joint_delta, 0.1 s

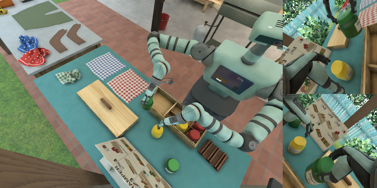R joints 43 85 -30 128 81 -79 76, 479 -289 968, 5 1 -100, 99 9 5, 48, tips 13 9 104, 18 69 105, 4 71 105. L joints 74 14 -54 89 67 -93 69, 510 -118 912, 0 0 -100, -81 59 0, 77, tips 13 6 104, 18 -85 105, 4 -84 105. Torso joints 218. Base. Camera 843 -75 1646, -44 -33 -83, -68 73 7

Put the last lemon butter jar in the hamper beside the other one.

R501501501501502499500485t503540487i499473494m501485497 L513478503424501569396499t500500500i499501500m500500500
